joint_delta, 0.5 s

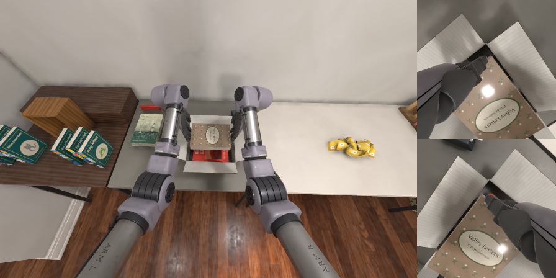R joints 54 -11 58 21 -107 107, 661 -52 268, 2 90 -44, -1 -44 -90, 29, tips 56 104 75, 30 143 97, 5 153 102, -20 144 98, -44 120 88. L joints 56 -12 53 20 -105 105, 663 30 270, -2 -89 -45, -1 -45 89, 29, tips 56 -104 74, 30 -142 98, 5 -152 103, -20 -144 99, -44 -123 85. Torso joints 508. Base. Head 0 58. Camera 229 0 837, 53 0 -85, 0 -100 0

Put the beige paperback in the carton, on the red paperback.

R438488490468564475485t500500500i499491508m500493507r501492507l499502497 L445482475470570469484i499506506m500510510r501509508l500499499 B500500500 E501500
